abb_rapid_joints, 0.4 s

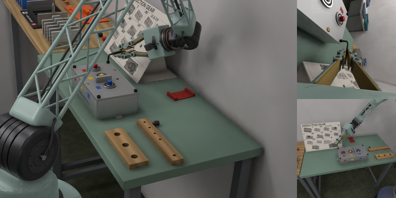R joints 60 45 99 71 71 -41, 691 -526 125, 75 50 -44, 46 9 88, 6. Torso joints 26. Base. Camera -1006 161 869, 80 -39 -46, -41 -91 5
MoveAbsJ [59.6,44.8,98.6,71.3,71.3,-40.5], vmax, fine, tool0;
g_MoveTo 5.7;
Set_torso [26.0];
Set_base [0.0,0.0,0.0];

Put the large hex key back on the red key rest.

MoveAbsJ [59.6,44.2,99.1,71.6,70.9,-41.7], vmax, fine, tool0;
g_MoveTo 0.0;
Set_base [0.0,0.1,0.0];
